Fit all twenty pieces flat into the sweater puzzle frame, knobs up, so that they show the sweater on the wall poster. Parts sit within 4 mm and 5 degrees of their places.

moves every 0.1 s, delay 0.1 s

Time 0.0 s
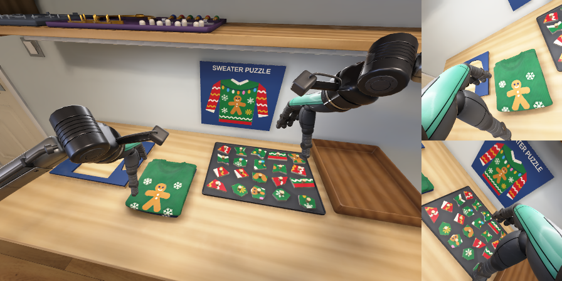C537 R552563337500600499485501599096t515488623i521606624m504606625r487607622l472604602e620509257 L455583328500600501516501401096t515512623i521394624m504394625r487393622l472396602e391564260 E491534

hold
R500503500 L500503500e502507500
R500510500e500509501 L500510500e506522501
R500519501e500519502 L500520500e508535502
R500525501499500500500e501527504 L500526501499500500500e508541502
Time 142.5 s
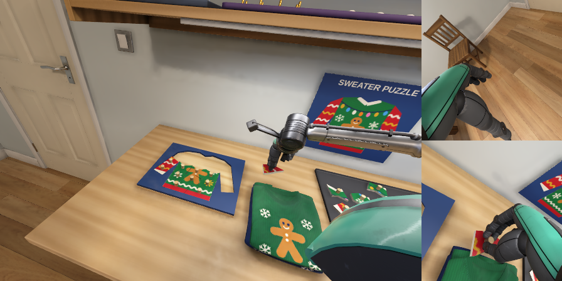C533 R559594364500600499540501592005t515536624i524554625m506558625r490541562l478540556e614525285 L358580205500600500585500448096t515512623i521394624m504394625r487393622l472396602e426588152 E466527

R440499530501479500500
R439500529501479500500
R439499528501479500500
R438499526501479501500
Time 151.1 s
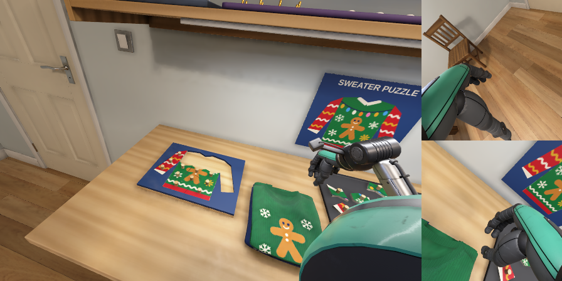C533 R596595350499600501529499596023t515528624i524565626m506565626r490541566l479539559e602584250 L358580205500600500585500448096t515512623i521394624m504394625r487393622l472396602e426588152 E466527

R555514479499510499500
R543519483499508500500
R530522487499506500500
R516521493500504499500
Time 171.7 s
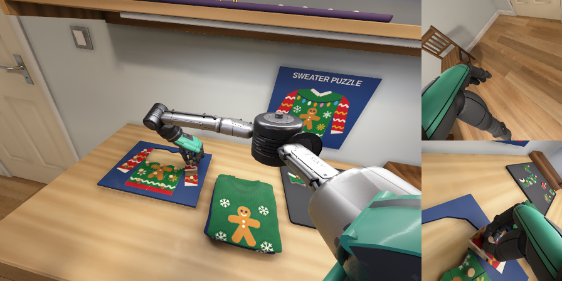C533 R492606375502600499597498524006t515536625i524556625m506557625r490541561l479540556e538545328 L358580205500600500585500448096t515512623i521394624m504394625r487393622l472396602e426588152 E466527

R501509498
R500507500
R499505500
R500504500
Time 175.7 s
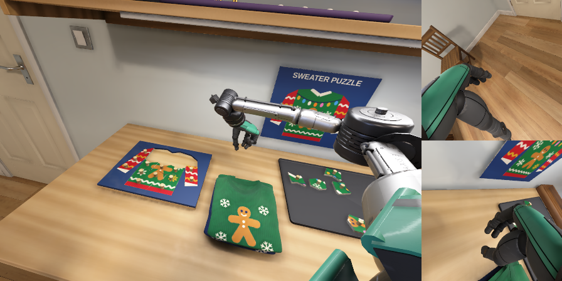C533 R542594388502600499587499549022t515528625i524565626m506565625r490541566l478539559e583536320 L358580205500600500585500448096t515512623i521394624m504394625r487393622l472396602e426588152 E466527

R569499499501491500500
R568500494501490501500
R568500490500490501500
R567500485500490500500
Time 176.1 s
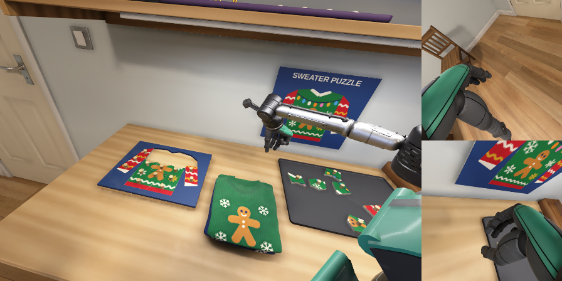C533 R572594388502600499579499561022t515528625i524565626m506565625r490541566l478539559e602537305 L358580205500600500585500448096t515512623i521394624m504394625r487393622l472396602e426588152 E466527

R566499481501490500500e531503451
R564499477501491500500
R562500473500491500500
R561501469500490500500
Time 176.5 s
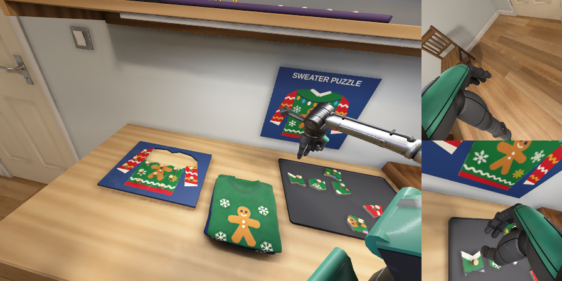C533 R600594380501600500570499572022t515528625i524565626m506565625r490541566l478539559e615537283 L358580205500600500585500448096t515512623i521394624m504394625r487393622l472396602e426588152 E466527

R560501465500490501500e512502446
R558501462500491501500e507503449
R555503460500492500500e503502451
R552506459500492500500e500502455
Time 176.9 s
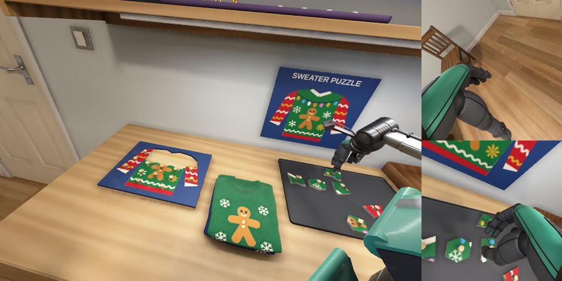C533 R622595367500600500560500580022t515528625i524565626m506565625r490541566l478539559e621538261 L358580205500600500585500448096t515512623i521394624m504394625r487393622l472396602e426588152 E466527

R548509458500492500500e497502458
R541514461500493500500e496504467
R532519468500494500500
R521519479500496500500
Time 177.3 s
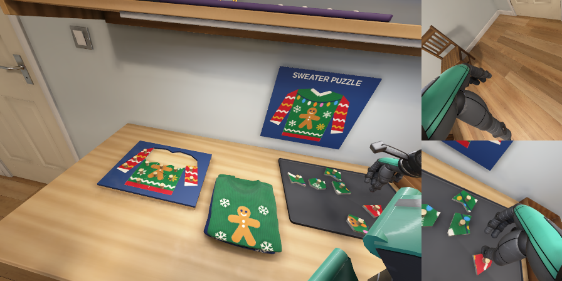C533 R645598347500600500549500587022t515528625i524565626m506565625r490541566l478539559e620539243 L358580205500600500585500448096t515512623i521394624m504394625r487393622l472396602e426588152 E466527

R511520489
R504514496
R501506499500500500500
hold
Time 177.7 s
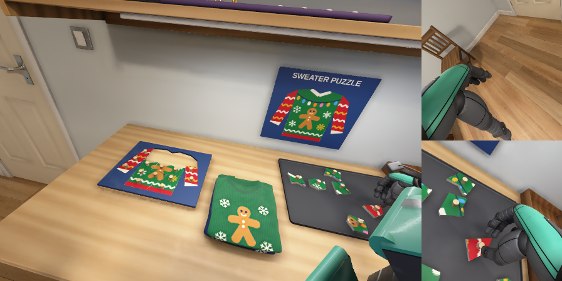C533 R651606341500600500546500589022t515528625i524565626m506565625r490541566l478539559e619541240 L358580205500600500585500448096t515512623i521394624m504394625r487393622l472396602e426588152 E466527

hold
R500504499
R500509498
R501510498
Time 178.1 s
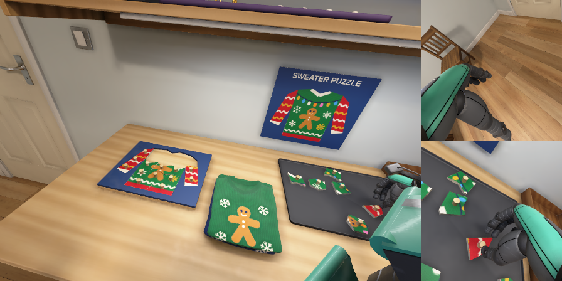C533 R651608341500600500546500589022t515528625i524565626m506565625r490541566l478539559e619541240 L358580205500600500585500448096t515512623i521394624m504394625r487393622l472396602e426588152 E466527

R501510498
R500510499
R499511500t500503500i500497500m500497500e501499504
R500508500t500506498i499497499m500498499e501495503
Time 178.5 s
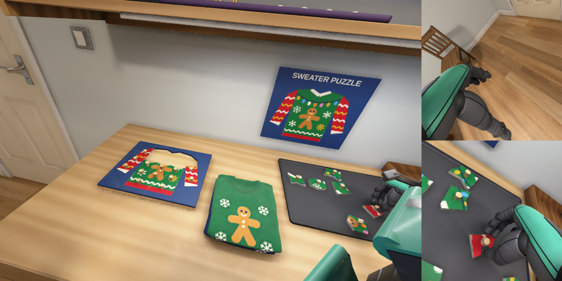C533 R651612340500600500546500589022t515528625i524565626m506565625r490541566l478539559e619542240 L358580205500600500585500448096t515512623i521394624m504394625r487393622l472396602e426588152 E466527

R500505500t500504500i500497500m500498500e501493503
R500503500t500506500i500494500m500495500e501495503
R500501500t500503500i500495500
Rt500505500i500494500m500495500
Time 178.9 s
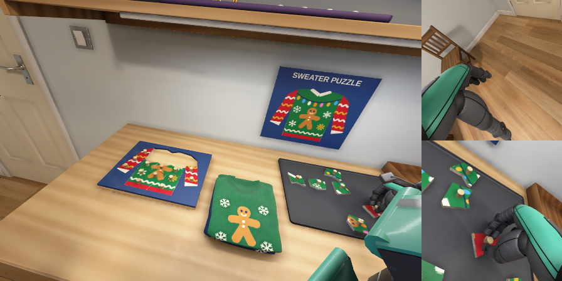C533 R652615340500600500546500589011t515534625i524560626m506561625r490541566l478539559e619540241 L358580205500600500585500448096t515512623i521394624m504394625r487393622l472396602e426588152 E466527

Rt500505500i500494500m500495500
Rt499500500i500494500m500495500
Rt500502499i499498499m500498499
Rt500505498i499499499r500500499l501500499
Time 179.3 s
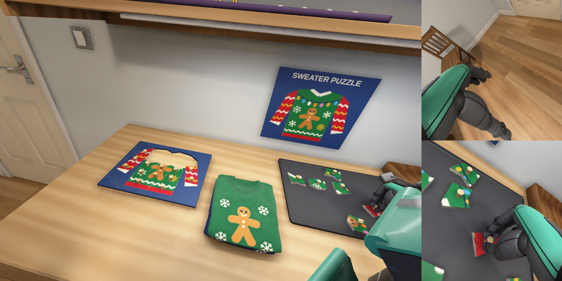C533 R652615340500600500546500589006t515536625i524555626m506557626r490541566l478539559e619540241 L358580205500600500585500448096t515512623i521394624m504394625r487393622l472396602e426588152 E466527

R500498500r500500498l501500498
R500487500r500500497l501500497
R497474500500499500500
R486465503500496500500
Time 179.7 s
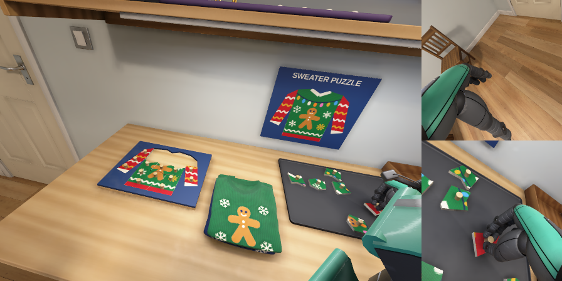C533 R651612340500600500546500589005t515536624i524555626m506558626r490541564l479539557e619539241 L358580205500600500585500448096t515512623i521394624m504394625r487393622l472396602e426588152 E466527

R471462508500493500500
R453469513500489500500e499492497
R440479517500486500500e501496505
R435488519500485500500e502497510
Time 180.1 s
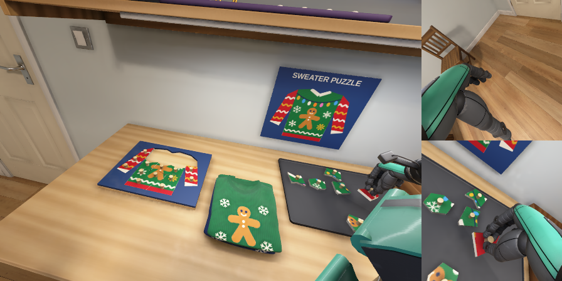C533 R636597345500600500534499594005t515537624i524555626m506558626r490540563l479539556e619534239 L358580205500600500585500448096t515512623i521394624m504394625r487393622l472396602e426587152 E466527

R433493519499484500500e503498516
R432497519499484501500e504501520
R432499519500484501500e504501525
R433499519500484501500e503501531
